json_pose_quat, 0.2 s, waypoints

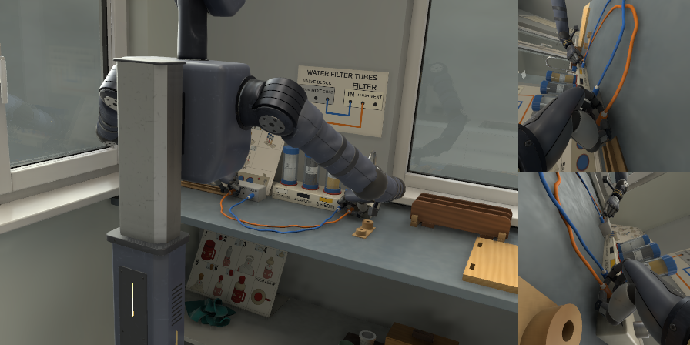R 657 -255 15, 50 26 -82, -1 95 30, 3, tips 19 35 105, 18 59 108, 6 46 62, -10 44 55, -22 42 50. L 601 178 15, 54 -12 -83, 8 99 -9, 3, tips 17 -34 106, 18 -59 109, 6 -45 63, -10 -43 56, -22 -42 51. Base. Camera -972 -686 585, 87 42 -26, 45 -89 5
{"right": {"position": [0.657, -0.255, 0.015], "rotation": [0.258, 0.036, 0.954, 0.147], "gripper": 0.003, "thumb": [0.019, 0.035, 0.105], "index": [0.018, 0.059, 0.108], "middle": [0.006, 0.046, 0.062], "ring": [-0.010, 0.044, 0.055], "little": [-0.022, 0.042, 0.050]}, "left": {"position": [0.601, 0.178, 0.015], "rotation": [0.286, 0.028, 0.956, -0.053], "gripper": 0.003, "thumb": [0.017, -0.034, 0.106], "index": [0.018, -0.059, 0.109], "middle": [0.006, -0.045, 0.063], "ring": [-0.010, -0.043, 0.056], "little": [-0.022, -0.042, 0.051]}, "base": [0.000, 0.000, 0.000]}

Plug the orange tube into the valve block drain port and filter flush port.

{"right": {"position": [0.655, -0.255, 0.015], "gripper": 0.002, "thumb": [0.020, 0.034, 0.105], "index": [0.018, 0.060, 0.108], "middle": [0.006, 0.045, 0.062], "ring": [-0.010, 0.043, 0.056], "little": [-0.022, 0.042, 0.051]}, "left": {"position": [0.597, 0.178, 0.016], "rotation": [0.285, 0.029, 0.956, -0.054], "thumb": [0.017, -0.033, 0.106], "index": [0.018, -0.061, 0.109], "little": [-0.022, -0.042, 0.052]}}
